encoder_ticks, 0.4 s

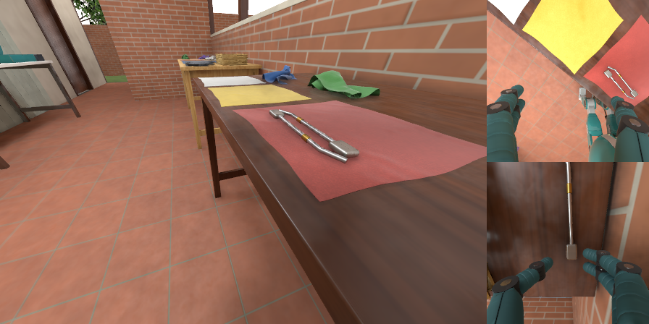R joints 91 93 -78 38 110 -85 -1, 461 -714 53, 1 0 -100, 84 -54 0, 45, tips 0 -31 145, 12 30 146, -12 31 147. L joints 101 89 -40 103 -74 115 -45, 462 340 226, 0 0 -100, 0 -100 0, 126, tips 0 75 145, 12 -74 147, -12 -74 147. Torso joints 369. Base. Head 34 34. Camera 166 50 109, 68 47 -56, 57 -82 0
3085,3110,1159,2479,3300,1077,2033,45,0,-31,145,12,30,146,-12,31,147,3196,3055,1592,3219,1208,3354,1535,126,0,75,145,12,-74,147,-12,-74,147,369,0,0,2048,2440,2439

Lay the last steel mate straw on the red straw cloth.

3069,3102,1161,2475,3308,1090,2031,45,0,-31,145,12,30,146,-12,31,147,3196,3055,1592,3219,1208,3354,1535,126,0,75,145,12,-74,147,-12,-74,147,369,0,0,2048,2440,2438
